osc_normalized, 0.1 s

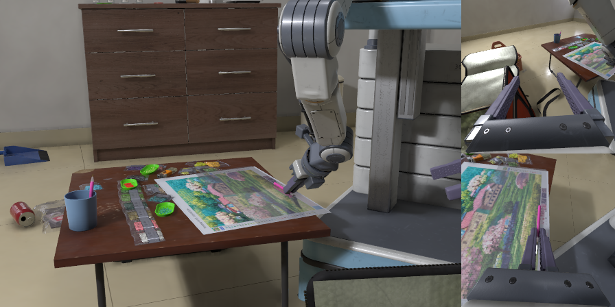R 276 -324 16, -47 -62 -63, -80 60 1, 6. L 582 62 182, 37 -87 -33, -92 -39 1, 80. Camera 1340 160 411, -82 -51 -25, -52 85 -1

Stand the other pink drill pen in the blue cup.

[0.000, 0.000, 0.000, 0.000, 0.000, 0.000, 0.85, 0.000, 0.000, 0.000, 0.000, 0.000, 0.000, -1.00]
